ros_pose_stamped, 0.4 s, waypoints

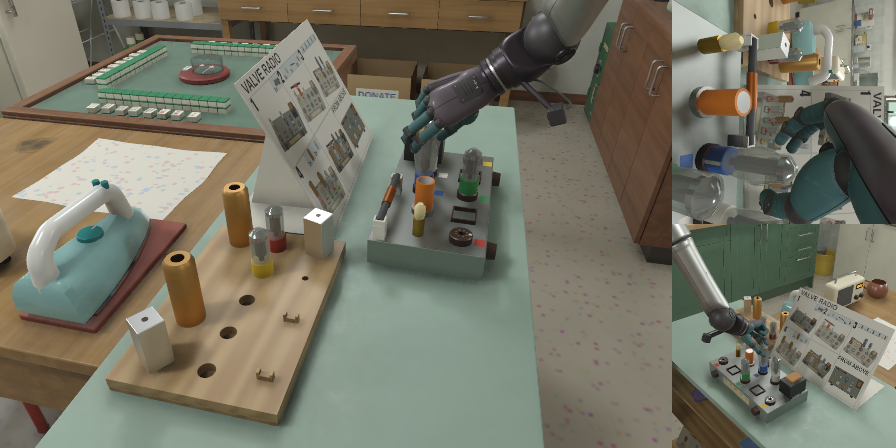R 524 -302 153, 43 -43 -80, 71 71 0, 46, tips 15 16 124, 23 78 125, 6 78 125, -10 40 66, -22 39 59. Base. Camera 476 513 525, 21 -80 -56, -97 -24 -1
pose: {position: {x: 0.5241, y: -0.3021, z: 0.1529}, orientation: {x: 0.361, y: 0.876, z: -0.123, w: 0.296}}
gripper: {position: 0.0465}
thumb: {thumb_x: 0.0152, thumb_y: 0.0161, thumb_z: 0.1243}
index: {index_x: 0.0234, index_y: 0.0777, index_z: 0.1252}
middle: {middle_x: 0.0062, middle_y: 0.0775, middle_z: 0.1254}
ring: {ring_x: -0.0099, ring_y: 0.0404, ring_z: 0.0661}
little: {little_x: -0.0216, little_y: 0.0387, little_z: 0.0594}
base: {forward: 0.0000, left: 0.0000, turn_left: 0.000}

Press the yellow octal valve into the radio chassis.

pose: {position: {x: 0.5402, y: -0.2835, z: 0.1991}, orientation: {x: 0.277, y: 0.909, z: -0.104, w: 0.294}}
gripper: {position: 0.0345}
thumb: {thumb_x: 0.0152, thumb_y: 0.0227, thumb_z: 0.1235}
index: {index_x: 0.0234, index_y: 0.0742, index_z: 0.1252}
middle: {middle_x: 0.0062, middle_y: 0.0740, middle_z: 0.1249}
ring: {ring_x: -0.0100, ring_y: 0.0401, ring_z: 0.0654}
little: {little_x: -0.0213, little_y: 0.0386, little_z: 0.0593}
base: {forward: -0.0001, left: -0.0001, turn_left: 0.000}
